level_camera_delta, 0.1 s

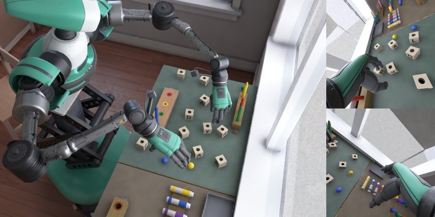R 27 921 557, 0 100 -1, 95 0 -31, 96, tips 15 -12 123, 21 106 124, 4 106 125, -13 107 122, -28 104 102. L 223 1085 847, -3 100 -1, -14 0 99, 46, tips 15 -17 124, 23 -77 126, 6 -77 125, -10 -40 66, -22 -39 59. Base. Camera 1157, 1 78 63, 100 -1 0

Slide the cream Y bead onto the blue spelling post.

R500500500 L496500495500514496501t500500500i500500500m500500500r500500500l500500500 B500500500
